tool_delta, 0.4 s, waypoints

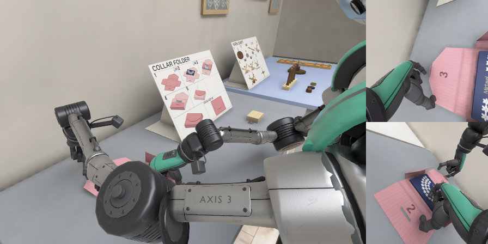R -60 460 473, -12 99 1, -99 -12 10, 37, tips 15 12 113, 15 83 114, 6 44 74, -10 41 66, -22 39 60. L -280 440 535, -3 97 -25, 27 -23 -94, 45, tips 15 -7 120, 15 -89 122, 7 -44 74, -10 -40 66, -22 -39 60. Base. Camera 1289, 0 46 89, 100 -1 0

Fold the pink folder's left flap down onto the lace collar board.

R499498506501500500504t501496501i499501501m500500500r500500500l500500500 L503536473524503510512t501509505i500494503m500500500r499500499l501500500 B500500500
